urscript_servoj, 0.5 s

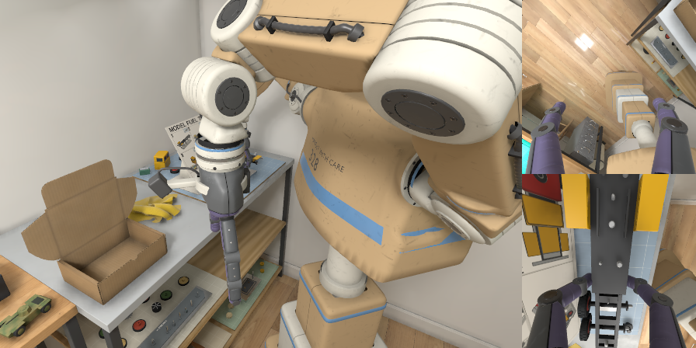R joints 17 106 -69 86 -39 18 -51, 133 -682 82, 0 0 -100, -70 71 0, 38, tips 0 -29 145, 0 26 146. L joints 135 21 -108 99 -84 41 -106, 364 187 377, 0 0 -100, 0 -100 0, 126, tips 0 75 146, 0 -74 147. Torso joints 608. Base. Camera 423 532 690, -27 -85 -46, -96 29 3
servoj([0.2924, 1.8431, -1.1974, 1.5057, -0.6764, 0.3101, -0.8961]) # right
rq_move(178) # right
set_thumb([0.000, -0.029, 0.145]) # right
set_index([0.000, 0.026, 0.146]) # right
servoj([2.3593, 0.3602, -1.8843, 1.7238, -1.4579, 0.7151, -1.8544]) # left
rq_move(0) # left
set_thumb([0.000, 0.075, 0.146]) # left
set_index([0.000, -0.074, 0.147]) # left
set_torso([0.608])
set_base([0.000, 0.000, 0.0000])

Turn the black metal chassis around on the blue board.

servoj([0.2901, 1.8443, -1.1941, 1.4996, -0.6820, 0.3160, -0.8998]) # right
rq_move(122) # right
set_thumb([0.000, -0.042, 0.146]) # right
set_index([0.000, 0.042, 0.146]) # right
servoj([2.3583, 0.3543, -1.8846, 1.7188, -1.4579, 0.7160, -1.8541]) # left
set_base([0.000, 0.000, -0.0004])
